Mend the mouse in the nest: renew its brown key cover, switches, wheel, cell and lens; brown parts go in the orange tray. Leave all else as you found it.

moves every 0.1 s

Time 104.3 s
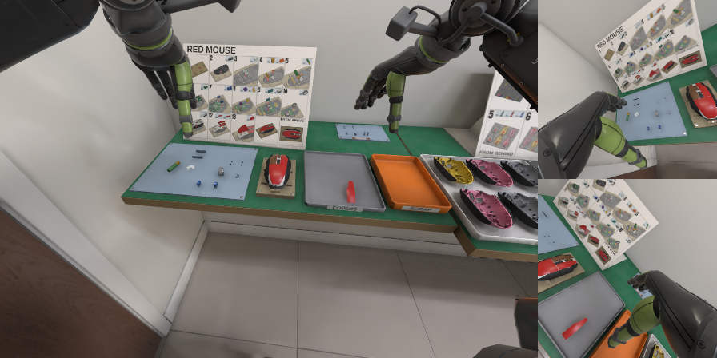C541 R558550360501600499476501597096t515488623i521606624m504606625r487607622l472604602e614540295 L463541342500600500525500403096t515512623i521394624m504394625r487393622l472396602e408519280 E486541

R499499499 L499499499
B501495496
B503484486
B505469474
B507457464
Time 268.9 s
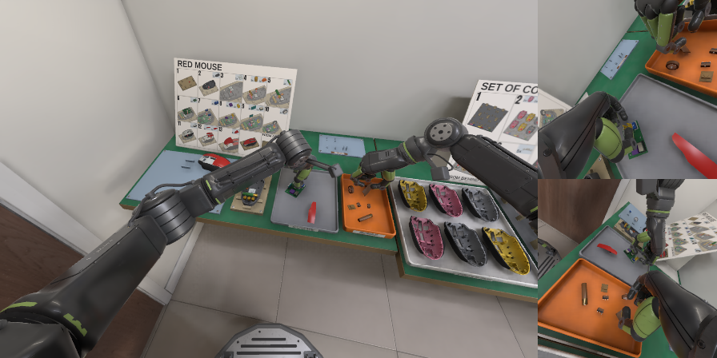C548 R571620348501600498404502527005t517532607i518562608m506544574r490540566l478539560e620572276 L525623360492600498450494414006t517468606i518438608m507456574r490460566l479461559e450587305 E500548

L493485498
L480492497500497501500
L463495495500494503500
L450498494499492504500
L447500493499492505500
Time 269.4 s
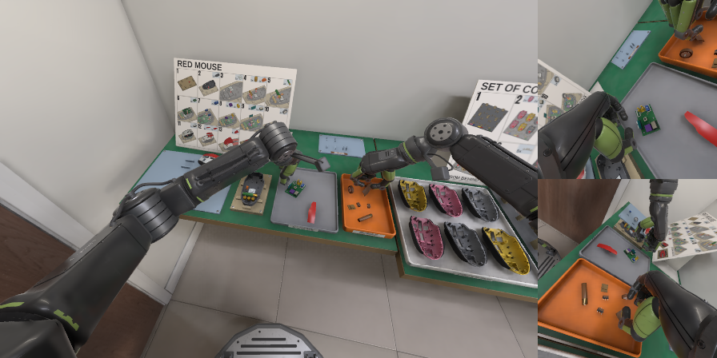C548 R571620348501600498404502527005t517532607i518562608m506544574r490540566l478539560e620572276 L511619359489599497457492410006t517468606i518438608m507456574r490460566l479461559e439588305 E500548

L447500492499492505500
L448499492500492505500e463499493
L448500493500492505500
L447500493499492505500
L447500493499492504500
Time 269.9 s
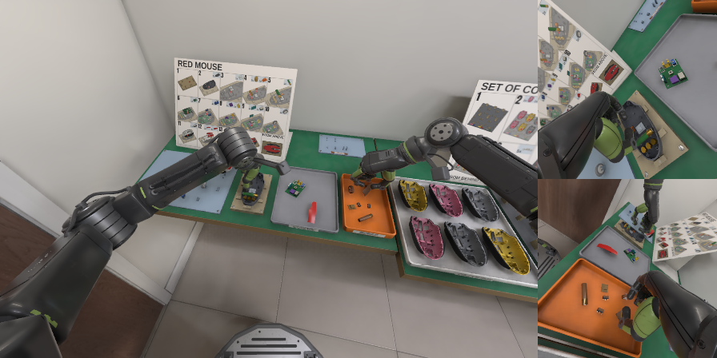C548 R571620348501600499404502527005t517532607i518562608m506544574r490540566l478539560e620572276 L483619355481598494472489405006t517468606i518438608m507456574r490460566l479461559e420589300 E500548

L447499493499492504500
L447500493499492505500
L448499493499492505500
L448500493500492505500
L448500493500492505500e469491481
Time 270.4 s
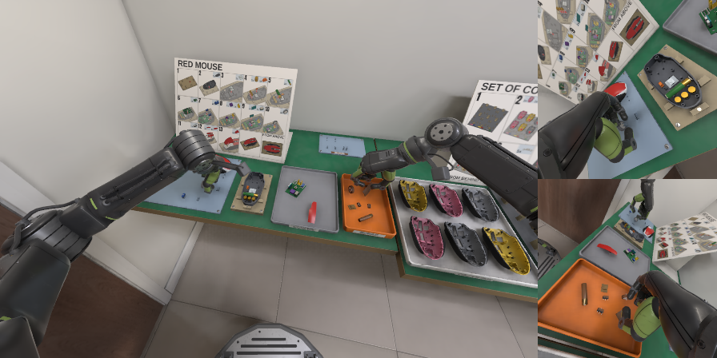C548 R571620348501600499404502527005t517532607i518562608m506544574r490540566l478539560e620572276 L455619351474596490488487402006t517468606i518438608m507456574r490460566l479461559e402587291 E500548

L449501493499493505500
L453502494499493504500
L464508495500495503500
L480513497500497502500
L493513498
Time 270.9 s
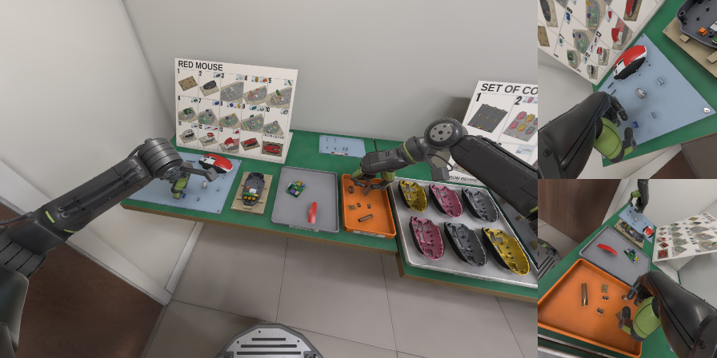C548 R572620348501600499404502527005t517532607i518562608m506544574r490540566l478539560e620572276 L434623348469594487499486401006t517468606i518438608m507456574r490460566l479461559e391585282 E500548

L498507499
hold
L500499499
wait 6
L500501500501500501500
L501503500
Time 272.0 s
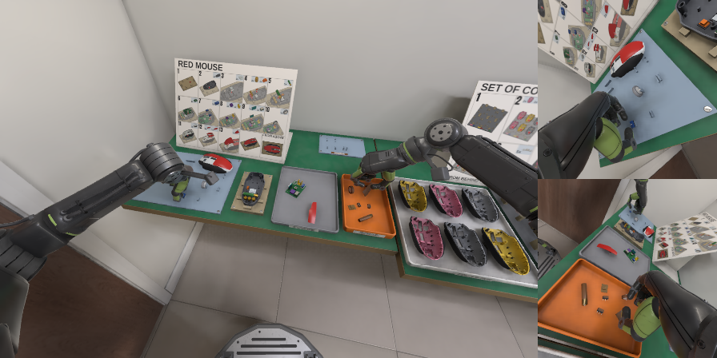C548 R571620348501600499404502527005t517532607i518562608m506544574r490540566l478539560e620572276 L434625349468594487499486401006t517468606i518438608m507456574r490460566l479461559e391586281 E500548

L500505500
L500505499
hold
hold
hold
Lt500495500i500505500
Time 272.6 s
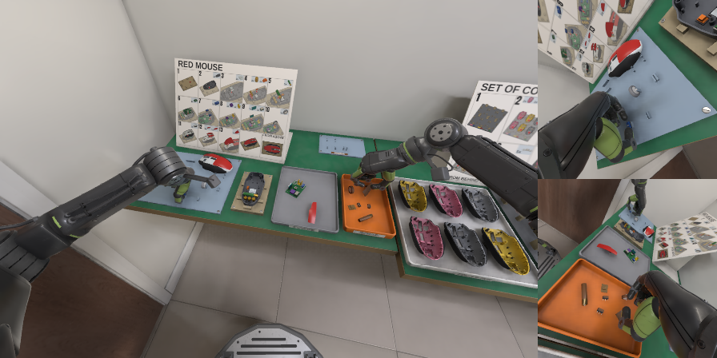C548 R571620348501600498404502527005t517532607i518562608m506544574r490540566l478539560e620572276 L434627349468594487499486401006t517468606i518438608m507456574r490460566l479461559e392587281 E500548

hold
Li501505500
Lt500499500
Lt500500498i500502498r500500499
Li500503498m500500497r500500497l501499498
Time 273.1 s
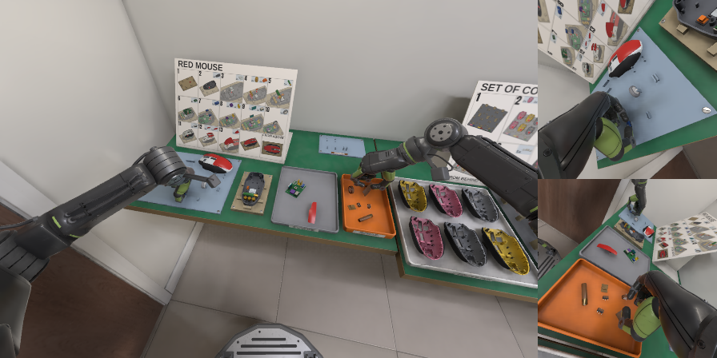C548 R571620348501600499404502527005t517532607i518562608m506544574r490540566l478539560e620572276 L434627349468594487499486401001t517465607i518442608m507456574r490460566l479461559e392587281 E500548

Lt500498498i500503498
Lm500500497r500500497l501500497
Lm500500497r500500497l500500498
Lm500500497l500500498
Ll500499498
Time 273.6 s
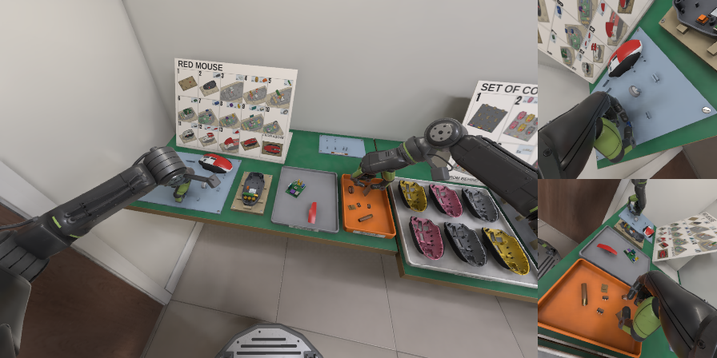C548 R571620348501600498404502527005t517532607i518562608m506544574r490540566l478539560e620572276 L434627349468594487499486401002t517466606i518442607m507456569r490460561l479461556e392587281 E500548

L499497499r499499498
L499492499
L500487500
L502482500500501500500
L507483500
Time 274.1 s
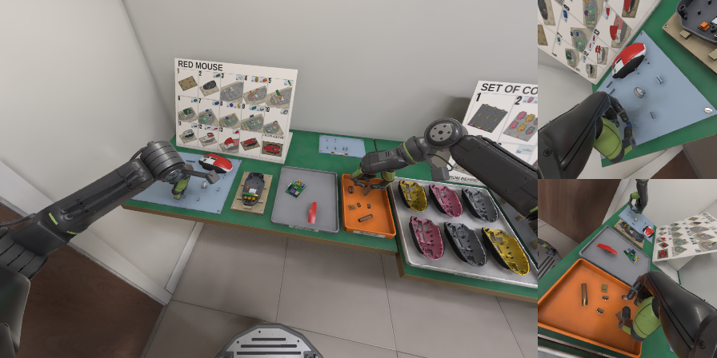C548 R571620348501600498404502527005t517532607i518562608m506544574r490540566l478539560e620572276 L434623349468594487499486401002t517466606i518442607m507456568r490459560l479460554e392585282 E500548

L513488501500502500500
L524495503500504500500
L539498507500506500500
L549499508500507501500e533504526
L553499508500507501500e536502526
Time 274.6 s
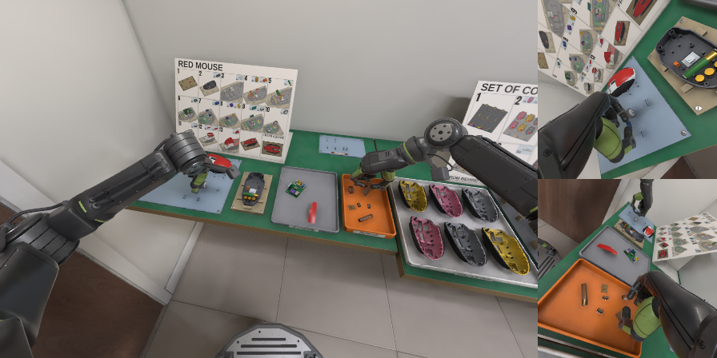C548 R571620348501600498404502527005t517532607i518562608m506544574r490540566l478539560e620572276 L450620352467594490491486401002t517466606i518442607m507456568r490459560l479460554e402586291 E500548

L553498508500507500500
L552498508500508500500
L551499508500508500500
L551499508500508499500
L551499508501507499500
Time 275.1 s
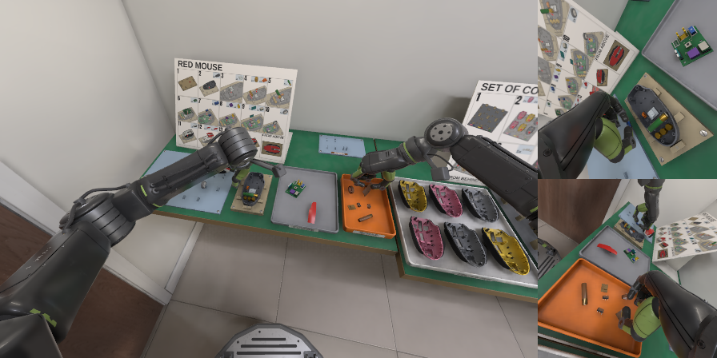C548 R571620348501600498404502527005t517532607i518562608m506544574r490540566l478539560e620572276 L478620357465594493477485404002t517466606i518442607m507456568r490459560l479460554e423587302 E500548

L551498508501507500500
L551499508500508500500e543491512
L551499508500508500500
L551499508501508499500
L551498507501508499500e544484505
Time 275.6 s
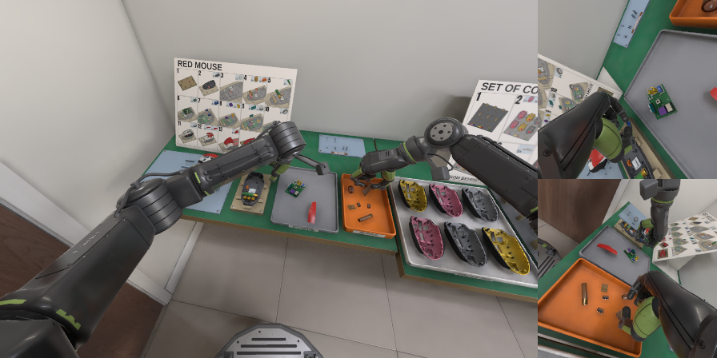C548 R571620348501600498404502527005t517532607i518562608m506544574r490540566l478539560e620572276 L506620362464593498464484408002t517466606i518442607m507456568r490459560l479460554e447583307 E500548

L541499506501506499500e535480505
L525500504501504499500e521485503
L510505501e510492502
L502511500e502496501
L500514500e502497501
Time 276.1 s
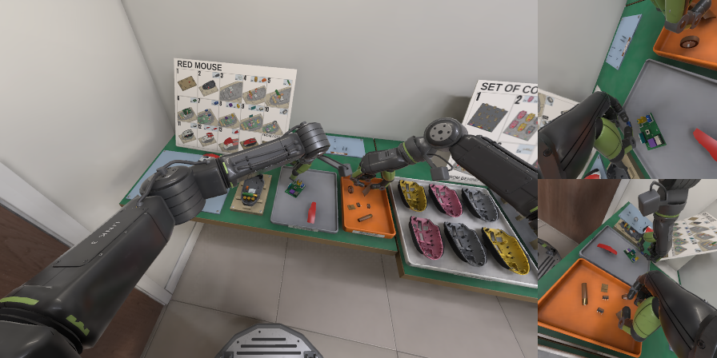C548 R571620348501600498404502527005t517532607i518562608m506544574r490540566l478539560e619572276 L519623364465594501458485411002t517466606i518442607m507456568r490459560l479460554e457576309 E500548

L499514500e502498501
L500510499
hold
hold
hold
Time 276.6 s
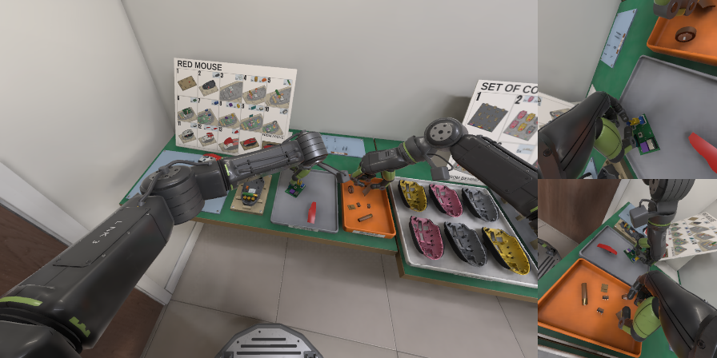C548 R571620348501600498404502527005t517532607i518562608m506544574r490540566l478539560e620572276 L519627365465594501458485410002t517466606i518442607m507456568r490459560l479460554e457576309 E500548

hold
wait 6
L498500498499501498500
L498501497499502497500e494498502
L498502498
L499502499500501499500e499496501
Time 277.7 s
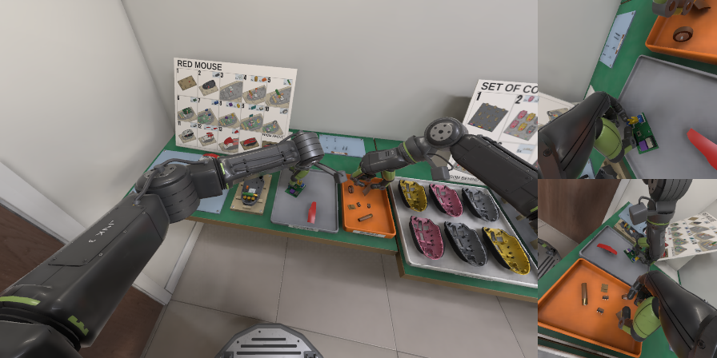C548 R571620348501600498404502527005t517532607i518562608m506544574r490540566l478539560e620572276 L519628364467594501456486411002t517466606i518442607m507456568r490459560l479460554e455575309 E500548

L500502498499500499500e501495501
L499500499e502496501
Le501501499
hold
hold
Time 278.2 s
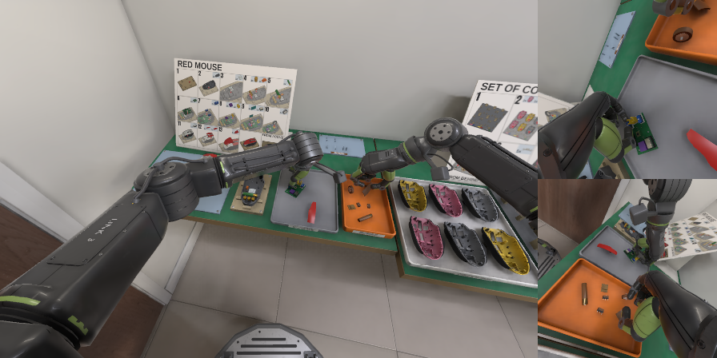C548 R571620348501600499404502527005t517532607i518562608m506544574r490540566l478539560e620572276 L519629364468595500456485412002t517466606i518442607m507456568r490459560l479460554e454574310 E500548

hold
Lt500498500i500502500
Lt500499500i500501500
Lt500501500i500499500
Lt500503500i500497500
hold
Lt500502500
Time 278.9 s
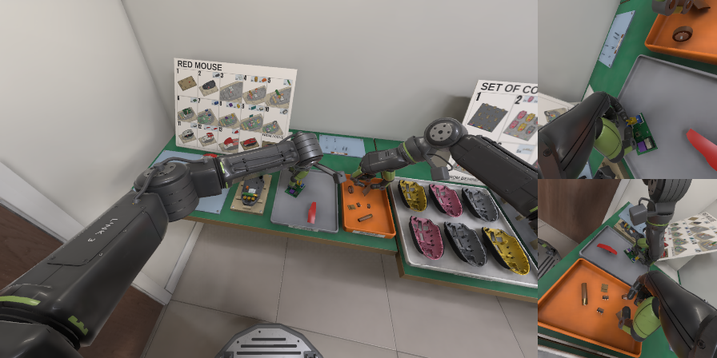C548 R571620348501600498404502527005t517532607i518562608m506544574r490540566l478539560e620572276 L519629364468595500456485412005t517468606i518440608m507456568r490459560l479460554e454575310 E500548

hold
hold
Lt500499500m500500503r500500502l500500502
R494499501500501500500t501499500i500501500 L499496499t500507501i499491500m500500505r500499503
R485499503500503500500 L499492499r500500504l500500503e500492502
R472499507500506501500t500499500 L498483499m500500503r500500502e498482505
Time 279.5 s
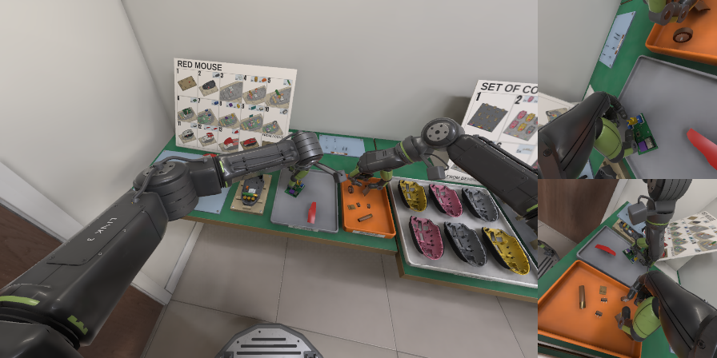C548 R568620349501600498404502529006t518532607i518563608m506544574r490540566l478539560e619572277 L519628364468595500456485412014t517473607i518433608m507457572r490458562l478460557e454573310 E500548

R459499511499509501500t500499500 L495471499500501500500m500500502r500500502l500500502e495479506
R452499513499510501500 L483470499499504498500r500500502e478485505
R449499513499511501500 L465480500498510496500e454494502
R449498514499511501500 L450490500498514494500l501501501e439503497
R449498513499511501500 L445495499497515493500r500501501e436509490
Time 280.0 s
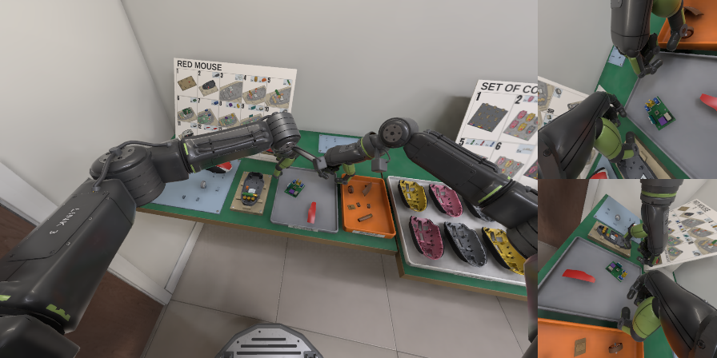C548 R544621356499600496411501546007t518531606i518563608m506544574r490540566l478539560e609575288 L507617364473596502444486418017t517476607i517430608m507457574r490459565l478460559e436568311 E500548

R455498512499510502500 L444496499497515493500
R464500509500508502500 L445497499497515494500
R475501506500506501500 L446496499497515494500
R483503503500504500500 L446496499497515494500
R490508502500503500500 L445497500497515494500
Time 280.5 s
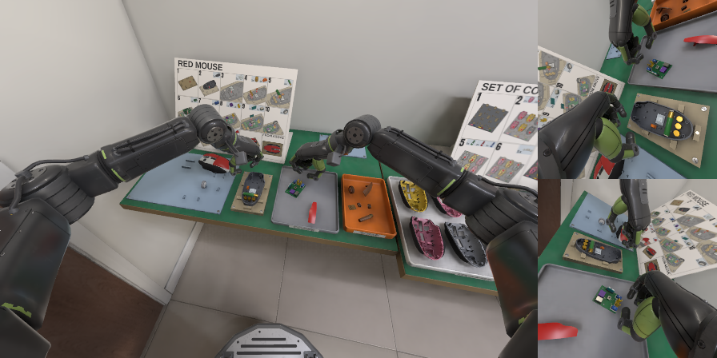C548 R527622361497600495418500557007t518531606i518563608m506544574r490540566l478539560e600577295 L478615364485599503422490438017t517476607i517430608m507457574r490460566l479461559e408570301 E500548

R494514501e495504502 L445497500497515493500
R497514500 L446497500497515493500
L447497500498515494500
R500501499 L454497499498513495500
R501499499 L465497499498510496500
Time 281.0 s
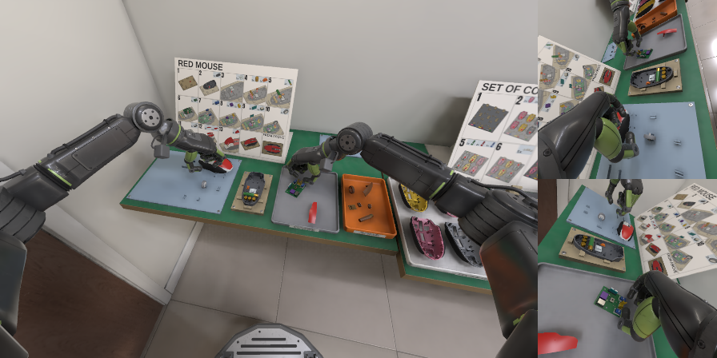C548 R526626362497600495419500558007t518531606i518563608m506544574r490540566l478539560e599578296 L451614364497600502408498461017t517476607i517430608m507457574r490460566l479461559e394571291 E500548

L479498499499507498500
L491499499
hold
L501499499
hold
hold
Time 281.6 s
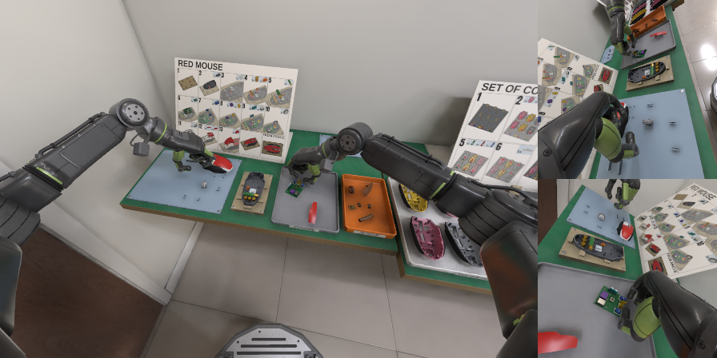C548 R526627362497600495419500558007t518531606i518563608m506544574r490540566l478539560e599578296 L445614364499600501406500466017t517476607i517430608m507457574r490460566l479461559e393571290 E500548

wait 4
R500502499
R499506500501499501500
R499508499
R500506499500499500500
hold
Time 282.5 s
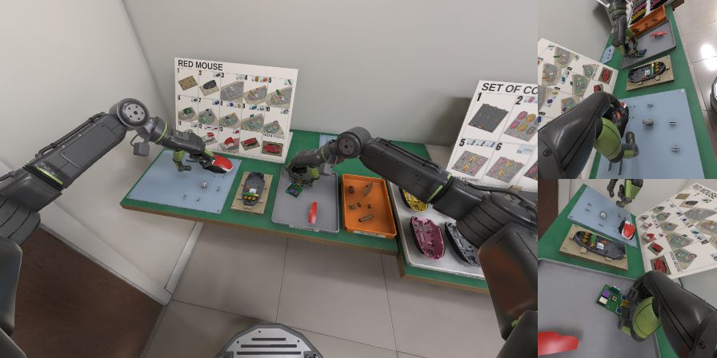C548 R526630362496600495418500557007t518531606i518563608m506544574r490540566l478539560e598580295 L445614364499600501406500466017t517476607i517430608m507457574r490460566l479461559e393571290 E500548

hold
hold
Rt500505500i500495500
hold
hold
Rt500501500
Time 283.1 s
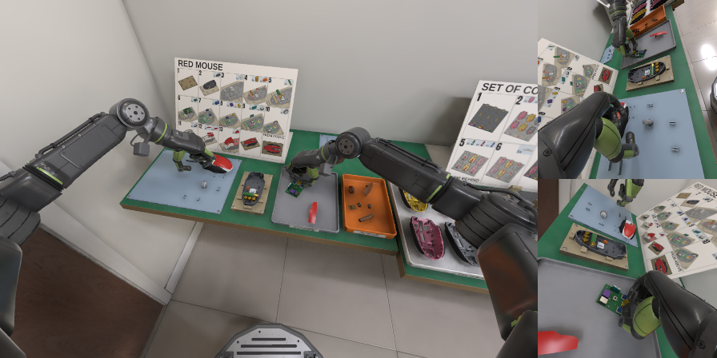C548 R526630362496600495418500557002t518535607i518559608m506544574r490540566l478539560e598580295 L445614364499600501406500466017t517476607i517430608m507457574r490460566l479461559e393571290 E500548

Rt500499499i500498499m500500499r500500499l501500499
Rt500502498i501496498m500500497r500500497l501500497
hold
Rt501504498i501495498m500500497r500500497
Rm500500497r500500497l501500497
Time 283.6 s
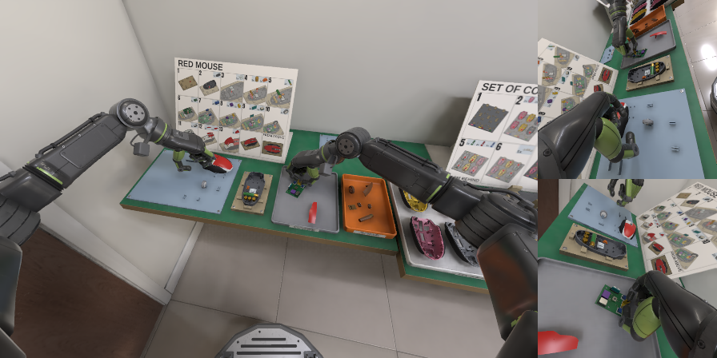C548 R526630362496600495418500557002t518534606i519558608m506544571r490540563l479539557e598580295 L445614364499600501406500466017t517476607i517430608m507457574r490460566l479461559e393571290 E500548

Rm500500497
Rt500504498m500500497r500500497
Rm500500497r500500497l500500498
R500498499
R500490499m500500497r500501497l500501498
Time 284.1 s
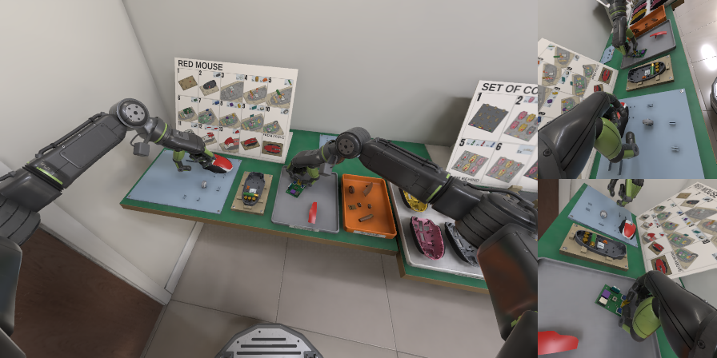C548 R526630362496600495418500557002t518534606i519558608m507544567r490540559l479539554e598580295 L445614364499600501406500466017t517476607i517430608m507457574r490460566l479461559e393571290 E500548

R500480499
R499480499m500500497l500501499
R497486499500499500500
R495491499500498500500m500501498r499501499l500501499
R492491500500497501500
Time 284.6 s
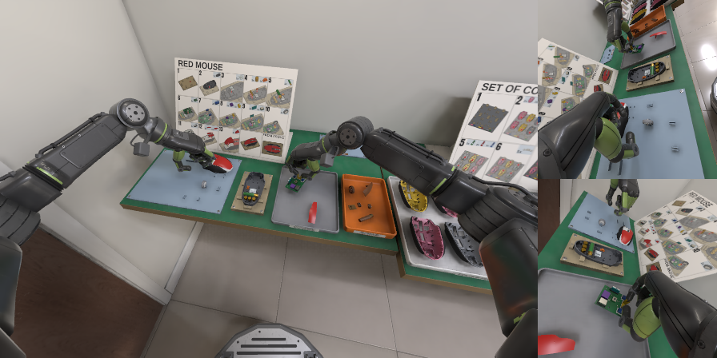C548 R524622362497600495417500556002t518534606i519558608m507544563r490541557l479540552e598577297 L445614364499600501406500466017t517476607i517430608m507457574r490460566l479461559e393571290 E500548

R484493500500495501500
R475496500499492501500r500502499l500501499
R463498501499488502500
R452498502499485502500
R448498502499484502500
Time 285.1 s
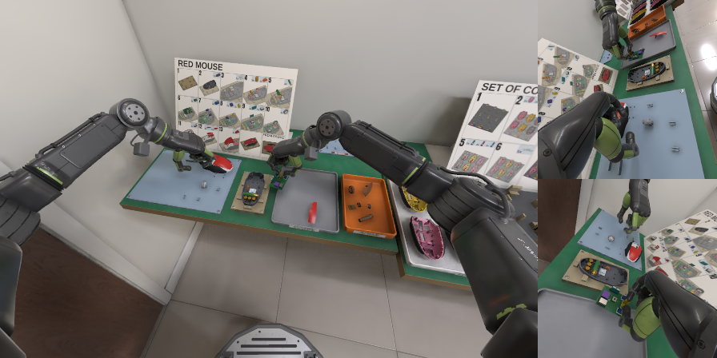C548 R508621363495600493409498540002t518534606i519558608m507545563r490543556l478542551e585577304 L445614364499600501406499466017t517476607i517430608m507457574r490460566l479461559e393571290 E500548

R450498501499485502500e451496517
R463499500500489502500e462496512
R478500500500493502500e475498506
R491503500500496501500
R496505499
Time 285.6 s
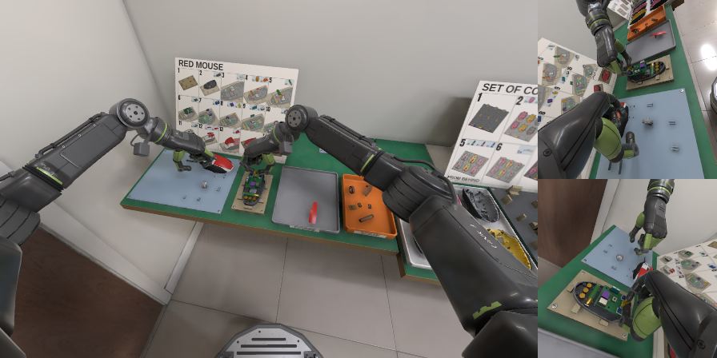C548 R491621363493599490403496523002t518534606i519558608m507545563r490543556l478542551e568576309 L446614364499600501406500466017t517476607i517430608m507457574r490460566l479461559e393571290 E500548

hold
hold
R501499499
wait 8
R502499499
hold
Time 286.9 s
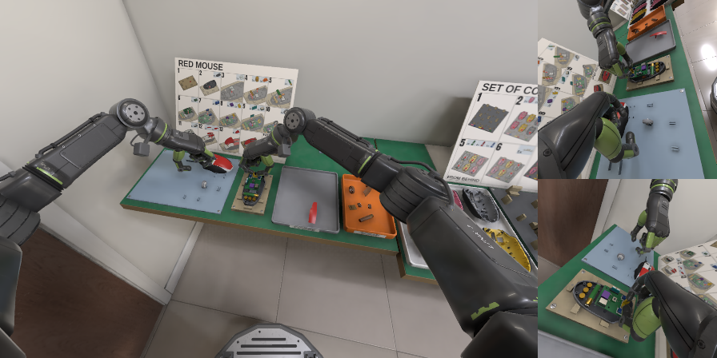C548 R490623363494599490403496523002t518534606i519558608m507545563r490543556l478542551e567577309 L446614364499600501406500466017t517476607i517430608m507457574r490460566l479461559e393571290 E500548

hold
hold
R502501498502499500500
R502503498503498499500
hold
hold
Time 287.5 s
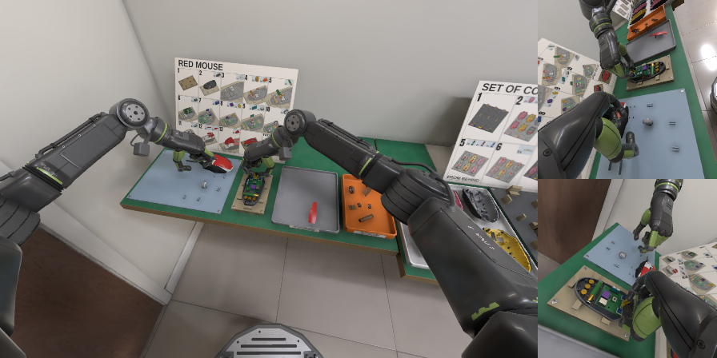C548 R491624363495600493402496521002t518534606i519558608m507545563r490543556l478542551e568578309 L446614364499600501406500466017t517476607i517430608m507457574r490460566l479461559e393571290 E500548

hold
hold
R501499498
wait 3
R500500499500500501500
R500501499500500502500
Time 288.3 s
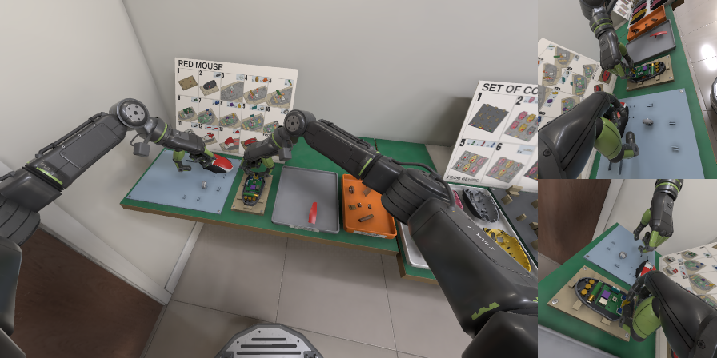C548 R491624363494600493402496521002t518534606i519558608m507545563r490543556l478542551e568578308 L446614364499600501406500466017t517476607i517430608m507457574r490460566l479461559e393571290 E500548

R500502499t501504499i501495497
R501503499
hold
hold
hold
hold
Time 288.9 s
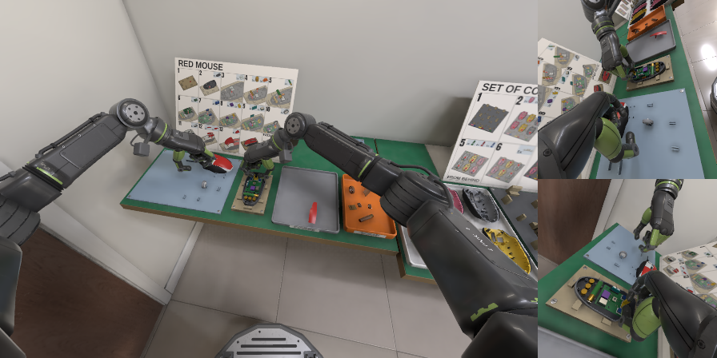C548 R491625363493599493402495521002t518534606i519558608m507545563r490543556l478542551e568579308 L446614364499600501406500466017t517476607i517430608m507457574r490460566l479461559e393571290 E500548

hold
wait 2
Rt500502500i500498499
Rt500501500i500499500
Rt500498500i500502500
Rt500496500i500504500
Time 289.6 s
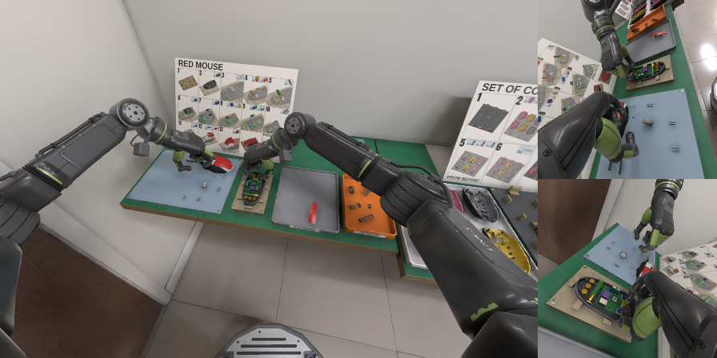C548 R490625363493599493402495521004t518533606i518559608m507545563r490543556l478542551e568579308 L446614364499600501406500466017t517476607i517430608m507457574r490460566l479461559e393571290 E500548

hold
Rt500498500i500503500m500500502r500499501l500499501
Rm500499506r500499502
R501499499m500498507r500498506l501498505
Ri499501500m500499507r500499504l501499504
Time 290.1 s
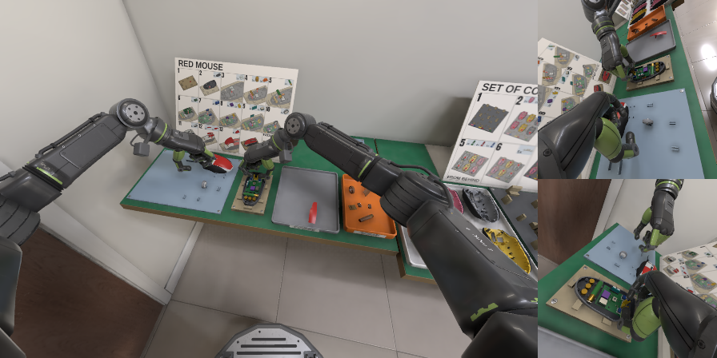C548 R491625363493599493402495521007t518531606i518563608m507543569r490541559l478540554e568579308 L446614364499600501406500466017t517476607i517430608m507457574r490460566l479461559e393571290 E500548

Rm500500506l501499506
Rr500498503
Rr500498504l500499504
Rl500500502
R501496499500501500500m500500501r500500502
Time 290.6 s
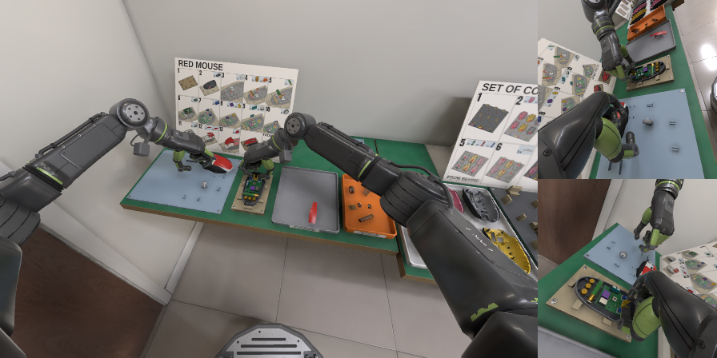C548 R490625363493599493402495521008t518531606i518563608m507544573r490539564l478539559e568579308 L446614364499600501406500466017t517476607i517430608m507457574r490460566l479461559e393571290 E500548

R501490498r500501501
R501487497500505500500r500501501
R501488496500510500500r500501501
R502491495499514500500
R501491494498517500500
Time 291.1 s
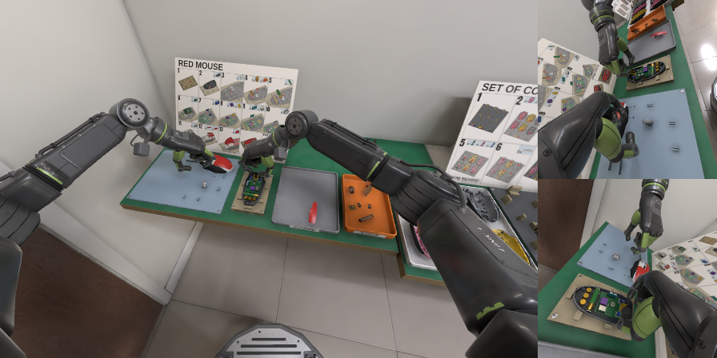C548 R491620362492599493407495537008t518531606i518563608m507543574r490540566l478539559e572577308 L446614364499600501406500466017t517476607i517430608m507457574r490460566l479461559e393571290 E500548

R501490494498519499500
R501490493498519499500
R501490493498519499500
R500490493498519499500e506492501
R501491493498519500500e504492501 Le500497502
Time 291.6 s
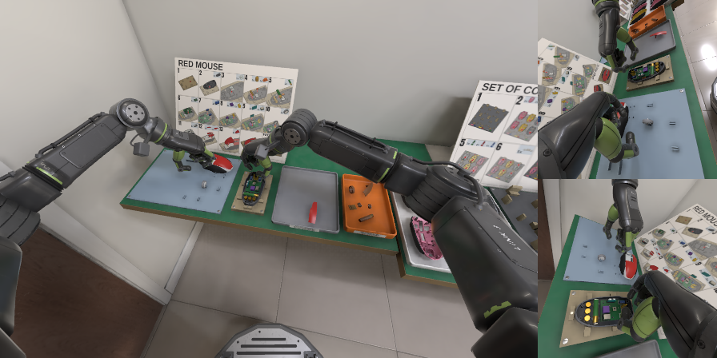C548 R491616359492599493426499567008t518531606i518563608m507543574r490540566l478539559e578574307 L446614364499600501406500466017t517476607i517430608m507457574r490460566l479461559e393571290 E500548

R501491494498519500500
R501492494498517499500
R500493495499513499500
R500495497500508500500
R501497498
